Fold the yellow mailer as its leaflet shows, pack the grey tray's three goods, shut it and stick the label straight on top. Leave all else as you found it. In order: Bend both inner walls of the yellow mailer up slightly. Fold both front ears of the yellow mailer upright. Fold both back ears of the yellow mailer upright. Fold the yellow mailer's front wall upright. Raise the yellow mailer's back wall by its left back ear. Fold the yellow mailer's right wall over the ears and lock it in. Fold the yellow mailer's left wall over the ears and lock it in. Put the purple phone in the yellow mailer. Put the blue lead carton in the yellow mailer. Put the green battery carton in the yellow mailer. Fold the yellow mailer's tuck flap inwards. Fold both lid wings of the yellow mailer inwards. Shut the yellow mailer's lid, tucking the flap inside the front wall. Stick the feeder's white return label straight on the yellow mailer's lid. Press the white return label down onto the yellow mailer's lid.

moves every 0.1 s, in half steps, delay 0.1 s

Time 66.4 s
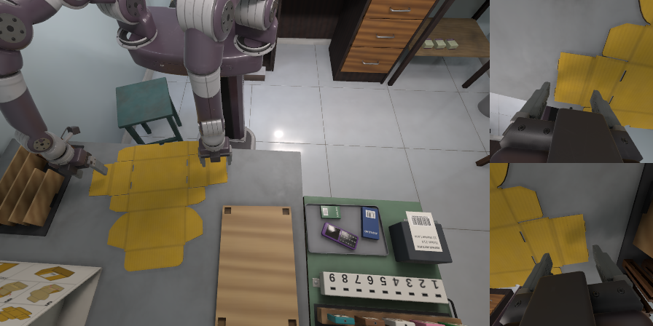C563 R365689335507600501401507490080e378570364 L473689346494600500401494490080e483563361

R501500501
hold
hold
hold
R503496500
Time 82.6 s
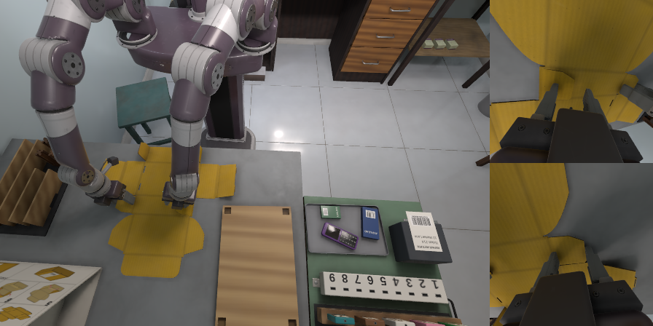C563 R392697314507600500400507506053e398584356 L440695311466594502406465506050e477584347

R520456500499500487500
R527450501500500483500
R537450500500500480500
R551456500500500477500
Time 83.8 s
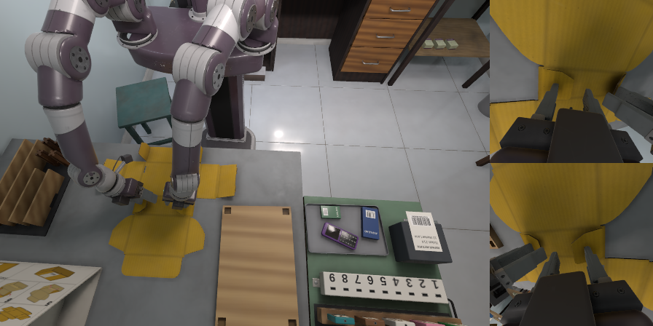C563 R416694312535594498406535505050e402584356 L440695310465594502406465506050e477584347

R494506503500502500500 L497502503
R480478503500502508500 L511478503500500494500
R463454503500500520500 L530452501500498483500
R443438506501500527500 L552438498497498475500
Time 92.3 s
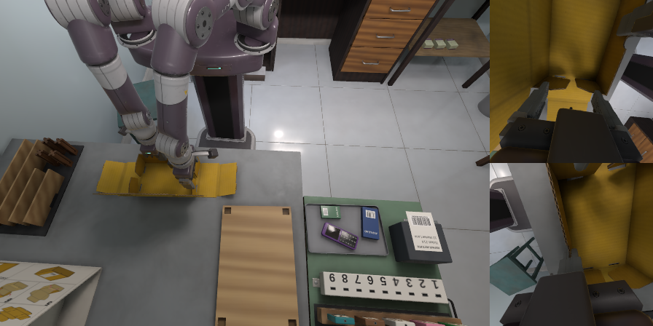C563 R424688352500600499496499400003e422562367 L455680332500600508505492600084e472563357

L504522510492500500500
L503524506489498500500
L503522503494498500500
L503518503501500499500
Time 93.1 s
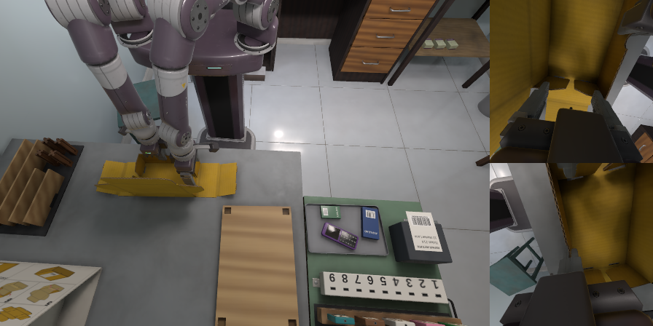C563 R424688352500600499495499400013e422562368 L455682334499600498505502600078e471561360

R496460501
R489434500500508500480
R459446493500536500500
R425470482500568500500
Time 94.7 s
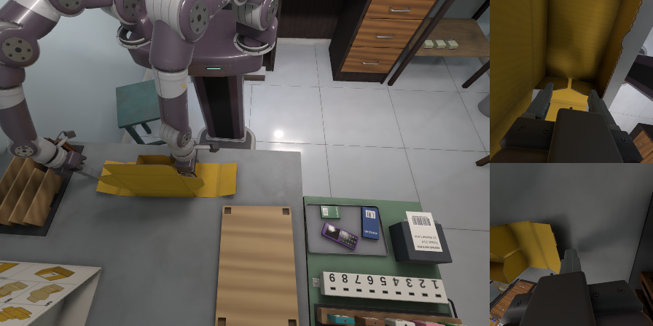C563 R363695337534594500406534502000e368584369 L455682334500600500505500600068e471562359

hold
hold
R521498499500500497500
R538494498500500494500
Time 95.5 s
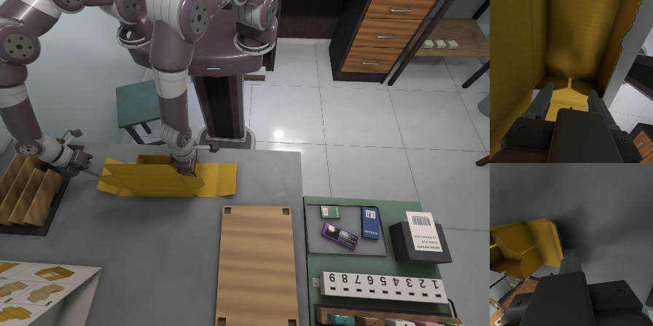C563 R374689336543590498410543503015e372579369 L455682334499600500505500600069e471562359

R542462500500498480528
R545470500500498480530
R548480500500500483500
R550488501500500489500
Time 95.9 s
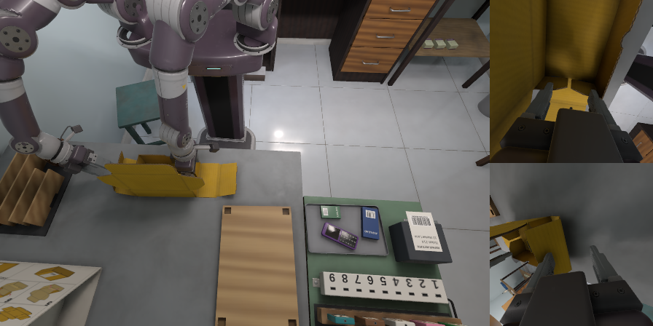C563 R384683336555584498416555502070e373576368 L455682334500600500505500600069e471562359

R557496500 L503512503
R565500500501500499490
R565502500500500503500
R559502497500500508475
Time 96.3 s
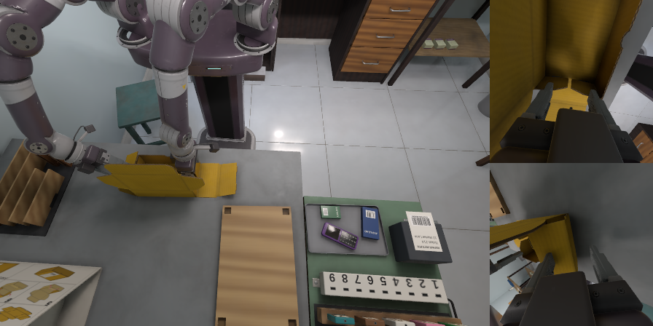C563 R397682336556583498417556503060e380574366 L455682334499600500505500600068e471562359

R554500497501500521500
R547498498500500531500
R530506499502498535500
R513516496503498537493
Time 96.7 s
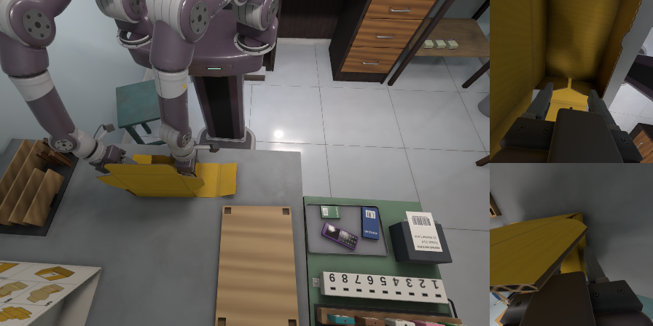C563 R406683335538593499407538503045e393567364 L455682334499600500505500600068e471562359

R501522490502500538500
R497526489500500542496
R496526487500500542500
R497524486499502538490
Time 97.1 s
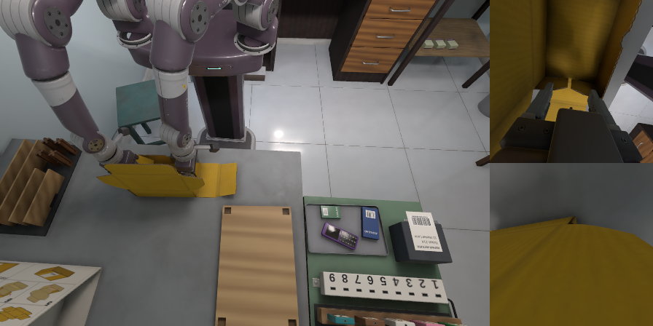C563 R405688334508600500400508503035e404566359 L455682334499600500505500600069e471562359

R497520486487502524500
R496518490477500509500
R496516490473500501500
R494516492473500501492
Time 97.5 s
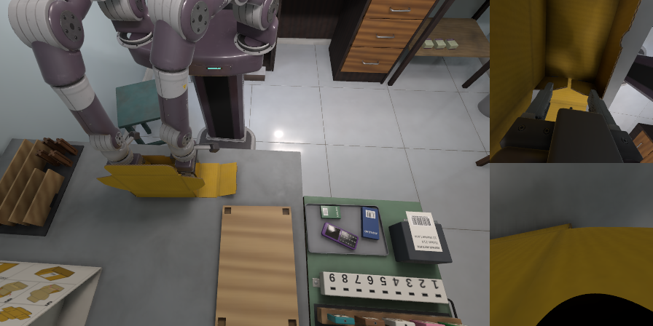C563 R405691331498599486400499503027e407567359 L455682334499600500505500600069e471562359

R493514493470500501500
R493512496469500503500
R494510497469500503500
R494504500465500502494 L503510503
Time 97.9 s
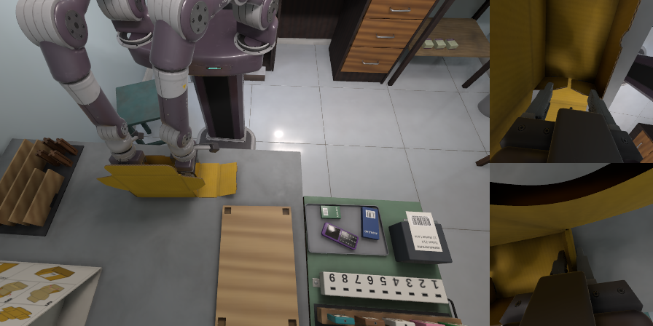C563 R404692329499593464400499502021e406570364 L455682334499600500505500600069e471562359

R493500499456502502500
R492498503451502502490
R492504503466500503500
R494514503
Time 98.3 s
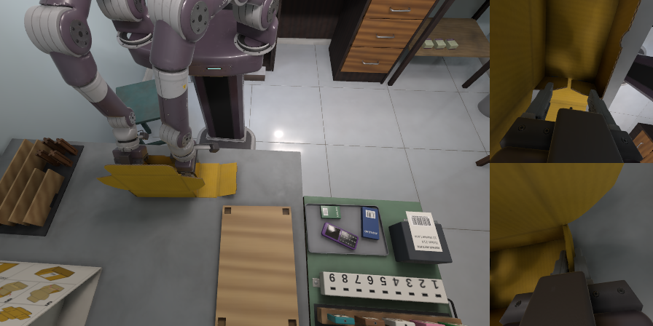C563 R403691329499578437400501502015e404577366 L455682334499600500505500600068e471562359

R494522503500502503496
R494528503
R494528503
R496526501
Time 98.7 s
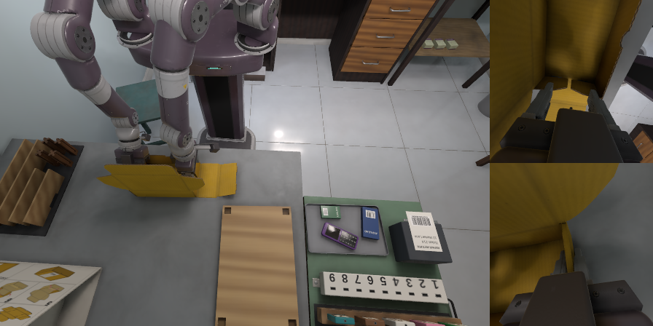C563 R403693329498578438400500503014e404579366 L455682334499600500505500600068e471562359

R496526501
R497524500
R497522500
hold
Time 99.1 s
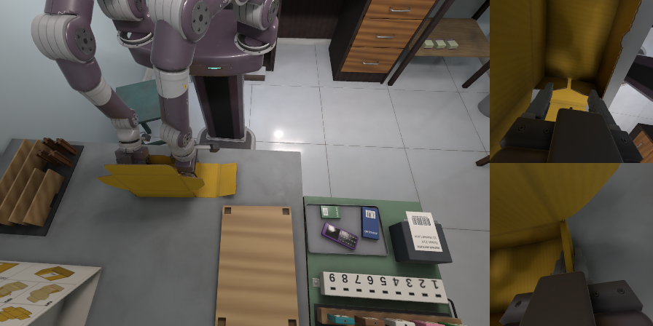C563 R403694329498579439400500503014e404579365 L455682334499600500505500600069e471562359

hold
Re502528538 Le497506497
R497518500 L504510501
R496512501496500501500 L507510501
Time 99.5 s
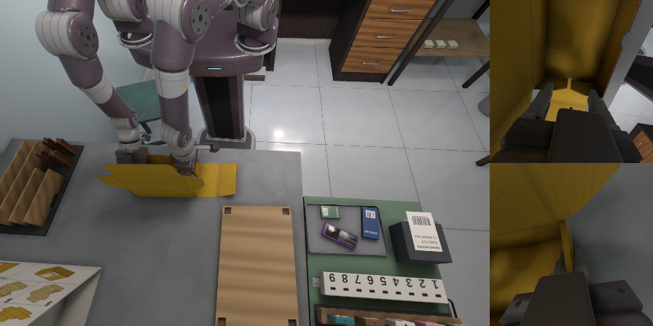C563 R403695330498580439400500503014e405580370 L455682334499600500505500600068e471562359

R496508501496500501500 L508498497500496497500
R497504500496500501500 L506478489499490499500
R496502501 L523464486500468500460
R496500501497500500500 L559468494500436500460
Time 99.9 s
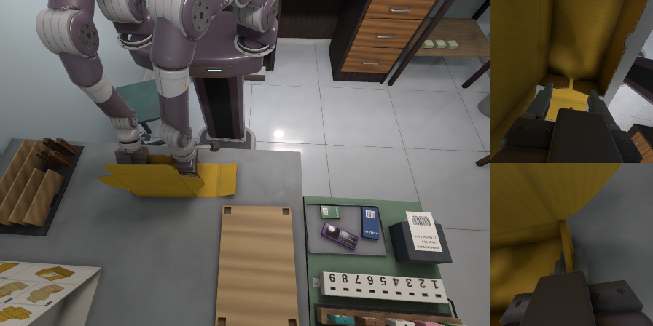C563 R403694330498580440400500503014e405579371 L458678332500600501493499600065e474558359

L588484503501416504460
L598500504503408511466
L598514501506404517500
L596526500510406521500
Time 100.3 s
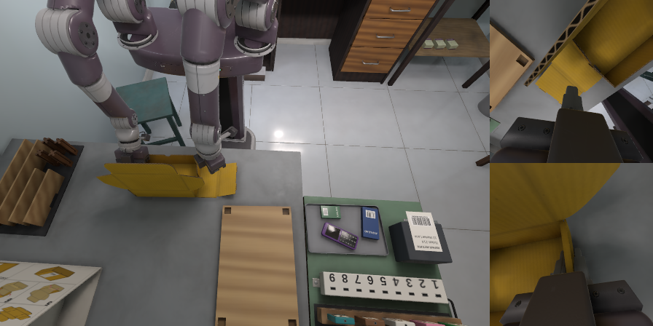C563 R403694330499580439400500503014e405579371 L478678333491600501431493572000e490555356

L589538498514412523500
R497502500 L576550500517418525500
L555562501516430524500
L531568500514448520500
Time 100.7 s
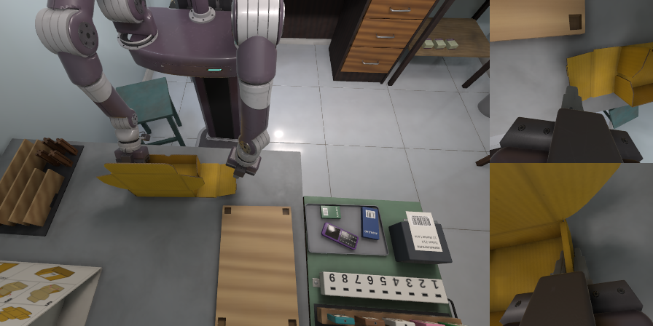C563 R403694330499580440400500503014e405579371 L494689332472596502406472517000e510567353

L511554500509468514500
L501526501503486506500
hold
hold
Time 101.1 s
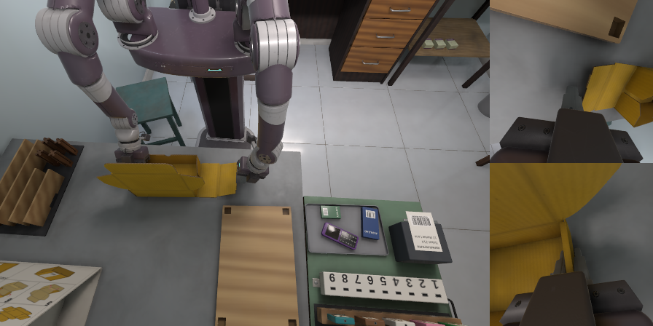C563 R403694330499580440400500502014e405579371 L496696332465594501406465502000e514575352

hold
hold
L482498501500500503500
L462494504500500506500
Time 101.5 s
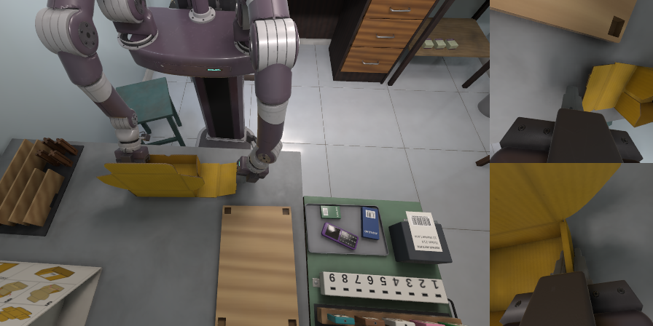C563 R403694330499580440400500502014e405579371 L494696332465594501406465502000e513575352

L455478503500500511500
L453462502500500517515
L451460504501500518500
L455460503500500520532
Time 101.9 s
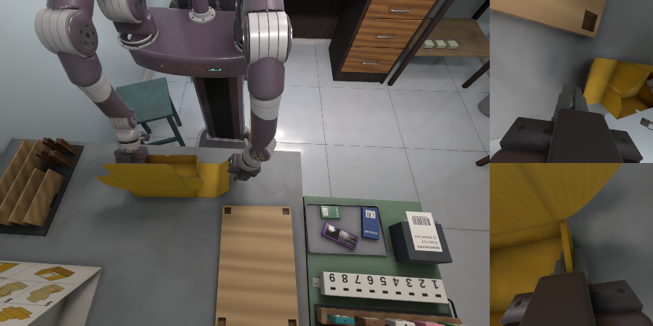C563 R403694330499580440400500503014e404579371 L484689333456590501410456502015e510571354

L456462502500500520500
L456468502500500520528
L456478502500500517500
L456488502500500511500
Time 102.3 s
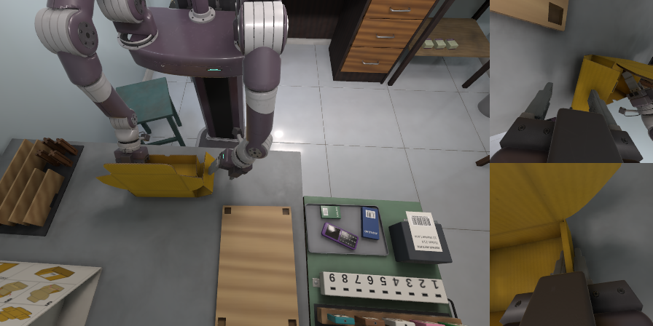C563 R403694330498580440400500503014e404579371 L475683333444583501417444501070e508569355

L446496503
L438500503499500501490
L438502503500500497500
L443502503500500492478
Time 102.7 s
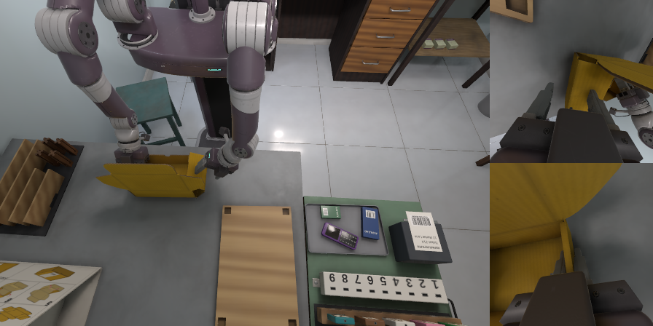C563 R403694329498580440400500503014e405579370 L462682333444583501417444501060e499569356

L448500504500502480500
L456498504500502469500
L473506501500500463500
L489516497500500463493
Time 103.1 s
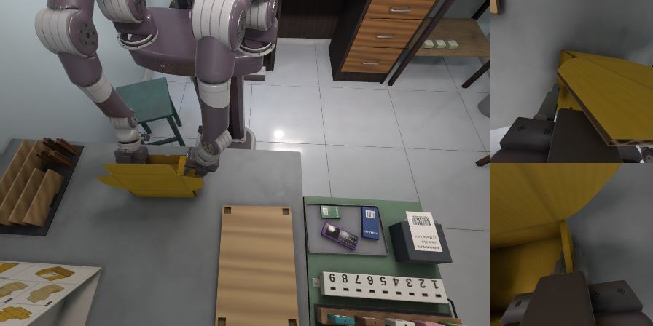C563 R403694329498580440400500503014e405579370 L453683333462593501407462502045e485565358

L499524493498500467500
L503528489499500470496
L504528487500500472500
R499502501496500501500 L503528486497498475491
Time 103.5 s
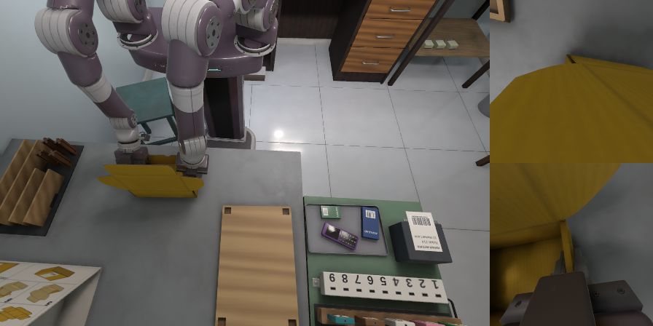C563 R403694329498580440400500503014e405579370 L453689331485599501401485503034e474566353

L503524489482498484500
L504518490467498496500
L507516493459498499493
L510512493449498497500
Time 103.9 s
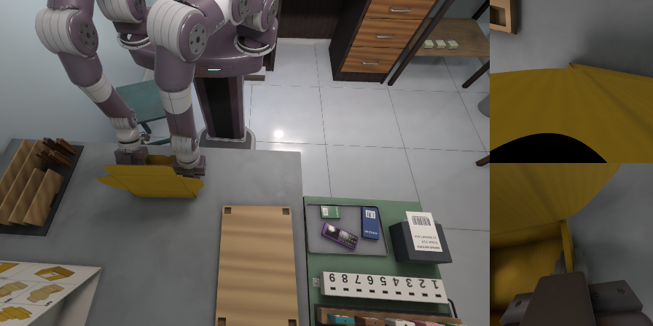C563 R403694329498580440400500503014e405579370 L454692328492598480400492504022e468568355

L510508493443498495493
L513500496443494492500
L513498499445492490492
L513504501466494492500
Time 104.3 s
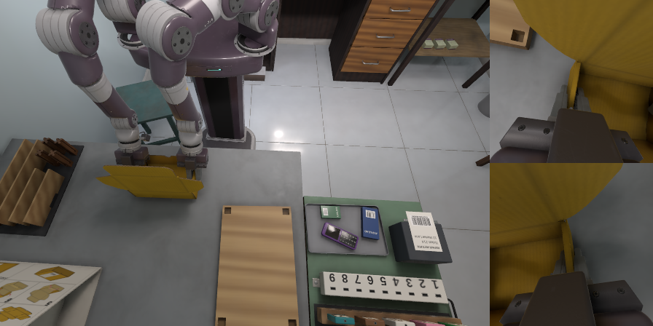C563 R403694329498580440400500503014e405579370 L455692327496581442400497503016e459575363

L508514503487496496500
L508522503497498497500
L508526503
L508526503
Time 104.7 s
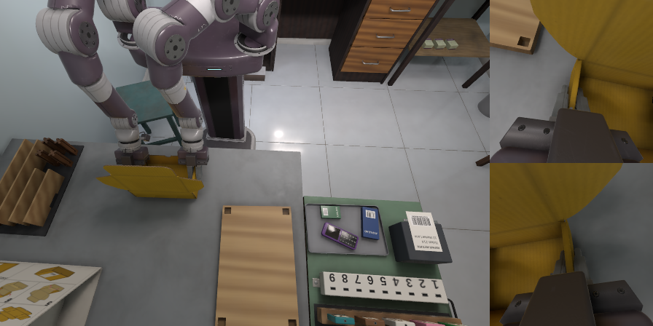C563 R403694329498580439400500503014e405579370 L455693327498578437400499502015e456579364

L507526501
L507526501
L507526501
hold
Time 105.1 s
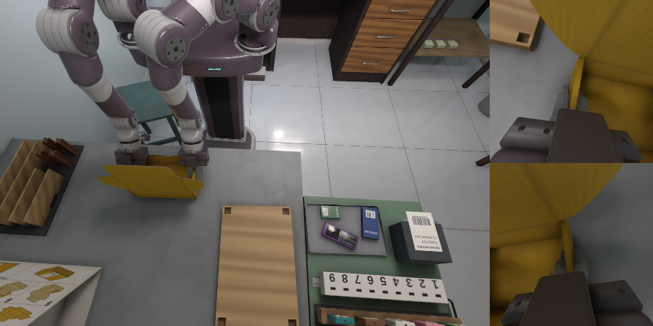C563 R403694329498579439400500503014e405579370 L455695327498579439400499502015e457579363

hold
hold
R497494500496502501510 L506502494493502499510
R501488499493502501507 L508486491493504499507
R520488497494502500500 L524484490493504499500
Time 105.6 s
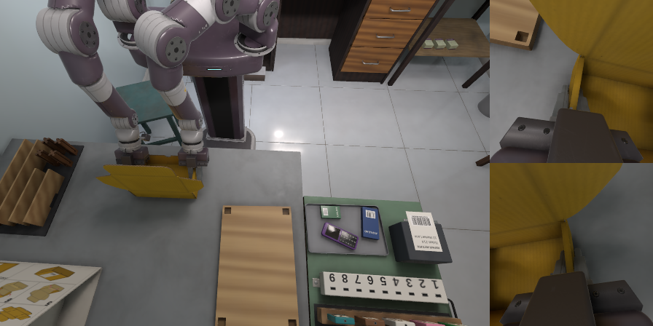C563 R403693329497579439400500504022e405579371 L455694327497580440400499503025e458578363

R544494498 L548492494
R576498500 L579496497
R600500498 L603500495497500500500
R612500495 L613500494
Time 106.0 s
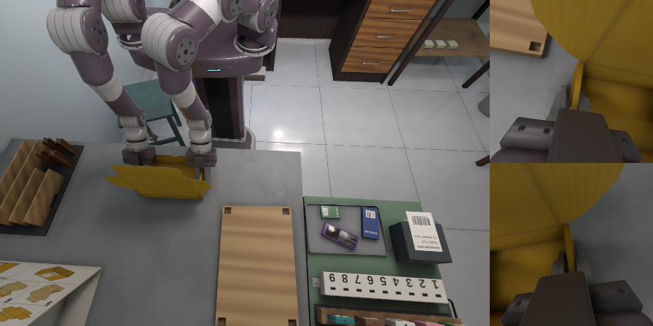C563 R415693329497578437400500505021e419579371 L467693325497578438400500505021e469578356

R610500497500500500500 L610500494
R600498498 L599500497499500499500
R583498501 L583500498
R558498498 L559500500
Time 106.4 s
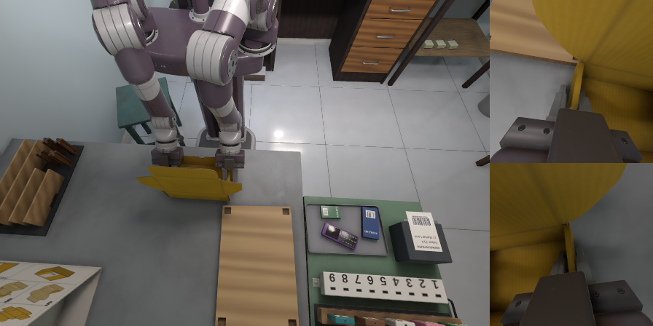C563 R437693328496578437400499506021e438579373 L490693324496578437400499506021e491580348

R534500500 L534498500
R514500500 L514498500500500500500
hold
hold
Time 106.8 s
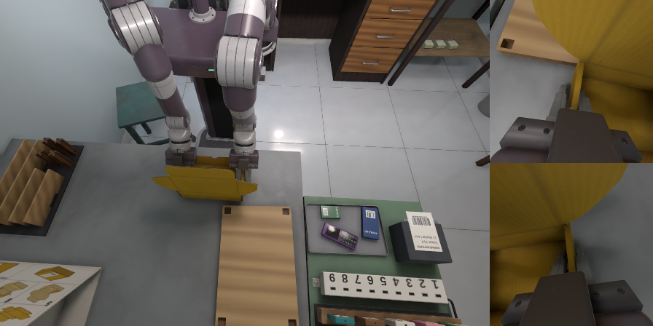C563 R444693327496578437400499505021e441579374 L497693324496578437400499506021e497580347

hold
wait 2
R497498503500502500500 L499498501
hold
R497500503
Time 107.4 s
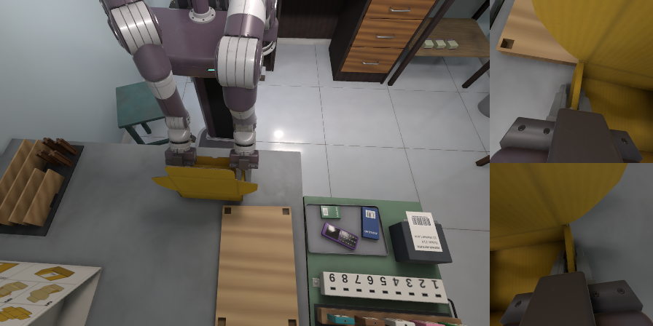C563 R444693327496578437400499506021e441579374 L497693324496578437400499506021e497580347

hold
hold
R499498501
R499498501500500500511 L499498501500502500511
R499498504500502500500 L500498500
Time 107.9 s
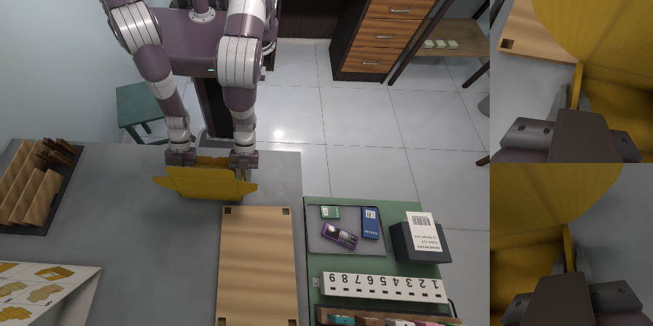C563 R443693327496578437400499506021e441579374 L497693324496578438400499506021e497580347

R500488506513502496500 L500488500513502499500
R501470507535496487500 L500470503537502497500
R500454508552494484500 L499454507554502497500
R497444511559494486500 L496444513559502497500
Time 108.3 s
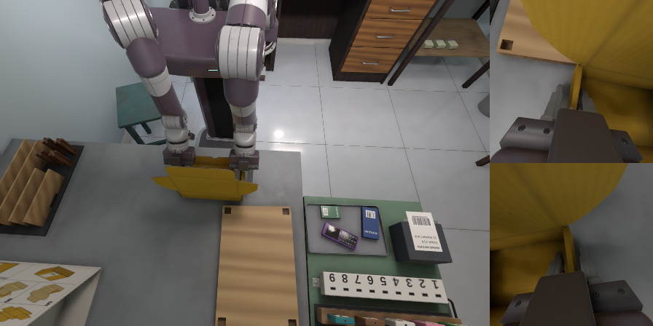C563 R444689328501587451400504505032e435569372 L497689324496588452400500507032e499566348

R500440511557496486500 L499442513559500497500
R500448511548498491500 L501448510551500497500
R499456510544500496500 L500452508542500497500
R480454517534502500468 L523464508533500498537
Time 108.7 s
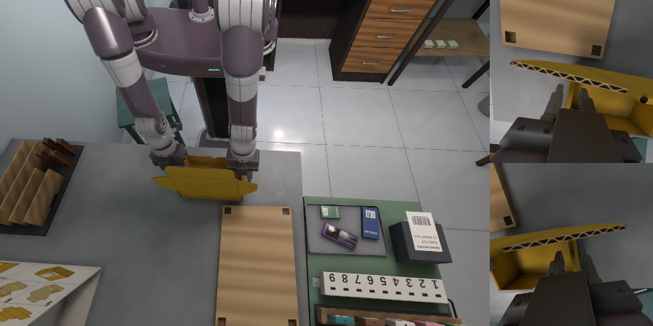C563 R444677330509599488401510506032e431556364 L497677326499599489400500508032e500552352

R453444530517502503500 L565480511517500500500
R429450534 L595490512506496500500
R410470531501500504500 L605494508501490499500
R398486526503502506500 L598496490501474499500
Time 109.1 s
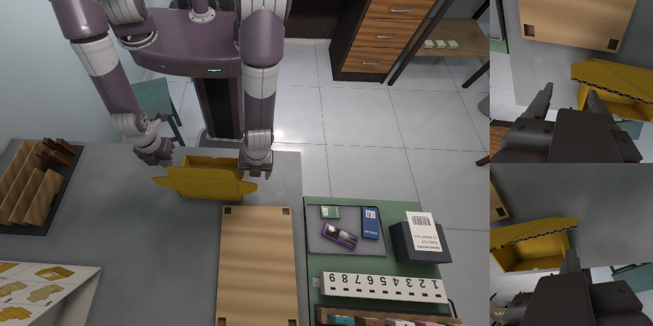C563 R433667336509600499401509508000e421547368 L512673327498600500400498505069e514550352

R395494520503502506500 L589498464501450499500
R393496520500500506500 L569500439500434497500
R393494523500500506500 L542502418500428497500
R394492524500502506500 L520502404499428499500
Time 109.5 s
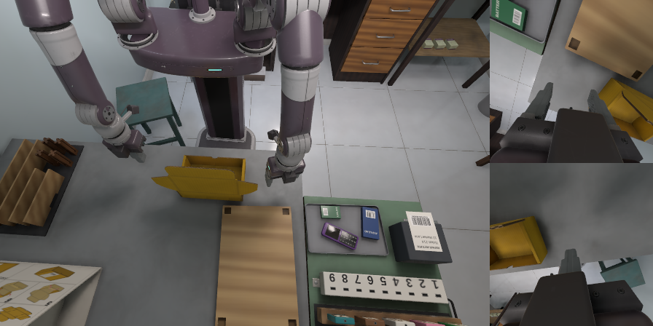C563 R410666340506600499401506509000e407545370 L529674317499600501406499467069e523556350

R394494524501502507500 L501504400499428499500
R393494523501502507500 L488506398499430499500
R394494522501502507500 L483508398499434499500
R393492523 L484504422499450499500
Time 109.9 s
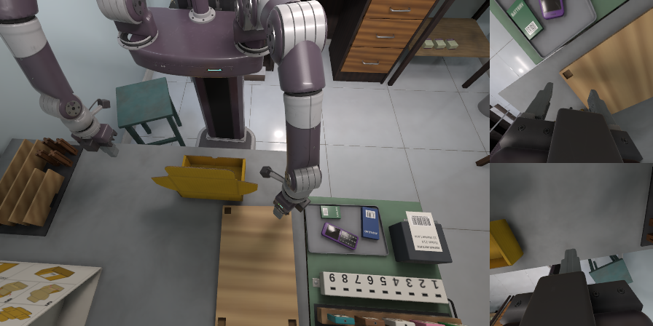C563 R388664344503600499401503511000e394544374 L530675295500600501436501424069e521570342

R393492523500500506500 L491502463497476500500
R418494520500502506500
R460496511
L499498501
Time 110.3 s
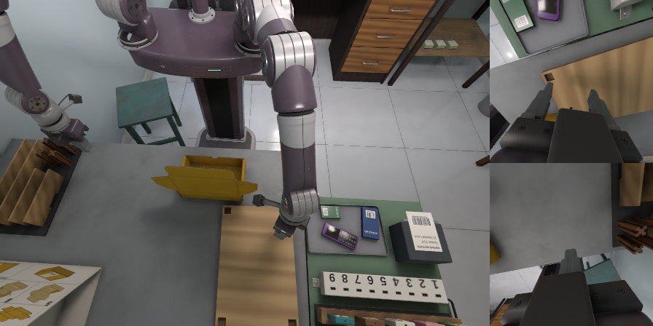C563 R369663348501600499401501511000e385544377 L528676288500600501449500414069e520574341

R499498501
R500498503501500501500
R500498503
hold
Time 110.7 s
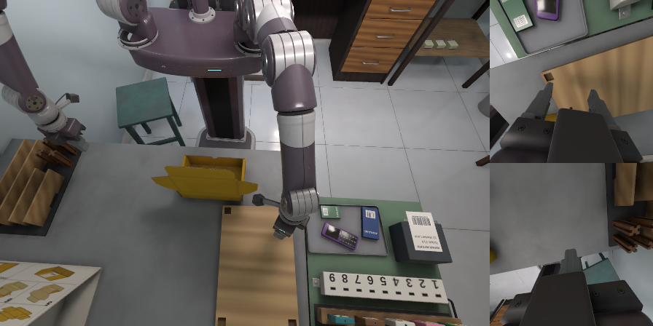C563 R369663348500600500401500512000e385544377 L528676288500600500449500414069e520574341

B500503500
B502514501
B503528503
B504541504
